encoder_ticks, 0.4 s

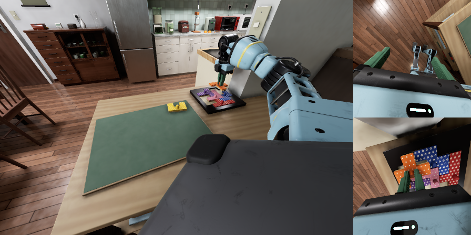R joints 117 88 -69 60 -101 102 -81, 364 -767 74, -5 -6 -100, -78 62 0, 14. L joints 157 53 -75 116 -51 115 -105, 361 246 287, 0 0 -100, 0 -100 0, 110. Torso joints 285. Base. Head -55 42. Camera 198 -69 393, 43 -61 -67, -82 -57 0
3378,3051,1260,2731,899,3209,1125,14,3835,2652,1195,3369,1468,3358,853,110,285,0,0,2048,1421,2525

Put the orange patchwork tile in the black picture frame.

3372,3052,1256,2734,903,3200,1131,0,3835,2652,1195,3369,1468,3359,853,110,285,0,0,2048,1422,2525
